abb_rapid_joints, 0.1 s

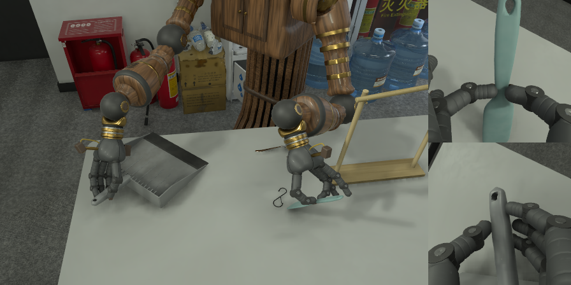R joints 60 -18 30 5 -49 109, 847 61 805, 60 36 -72, 1 -90 -45, 23, tips 0 -18 145, 23 16 146, 0 23 146, -23 16 146. L joints 12 29 111 -15 -99 156, 551 527 841, 34 69 -65, 93 -35 11, 7, tips 0 15 129, 23 -78 145, 0 -10 131, -23 -78 145. Torso joints 629. Camera 1144 688 1584, -56 -46 -69, -63 77 -1
T_ROB_R: MoveAbsJ [60.0,-18.5,29.6,5.3,-48.5,108.9], vmax, fine, tool0;
T_ROB_R: g_MoveTo 22.9;
T_ROB_R: Set_thumb [0.0,-17.8,144.7];
T_ROB_R: Set_index [23.0,15.7,146.0];
T_ROB_R: Set_middle [0.0,22.8,146.0];
T_ROB_R: Set_ring [-23.0,15.9,146.2];
T_ROB_L: MoveAbsJ [12.2,29.3,111.1,-14.9,-99.4,156.3], vmax, fine, tool0;
T_ROB_L: g_MoveTo 7.2;
T_ROB_L: Set_thumb [0.0,14.9,128.8];
T_ROB_L: Set_index [23.0,-78.2,144.7];
T_ROB_L: Set_middle [0.0,-10.1,130.6];
T_ROB_L: Set_ring [-23.0,-78.3,144.9];
Set_torso [628.8];

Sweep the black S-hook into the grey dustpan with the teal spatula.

T_ROB_R: MoveAbsJ [60.5,-18.4,28.6,5.7,-48.1,108.7], vmax, fine, tool0;
T_ROB_R: g_MoveTo 7.5;
T_ROB_R: Set_thumb [0.0,-12.5,142.7];
T_ROB_R: Set_index [23.0,12.2,145.0];
T_ROB_R: Set_middle [0.0,19.0,145.2];
T_ROB_R: Set_ring [-23.0,12.7,145.3];
T_ROB_L: MoveAbsJ [12.0,29.3,110.7,-15.0,-98.9,156.6], vmax, fine, tool0;
T_ROB_L: g_MoveTo 0.0;
T_ROB_L: Set_thumb [0.0,6.0,123.0];
T_ROB_L: Set_index [23.0,-78.7,144.4];
T_ROB_L: Set_middle [0.0,1.4,123.8];
T_ROB_L: Set_ring [-23.0,-77.9,145.1];
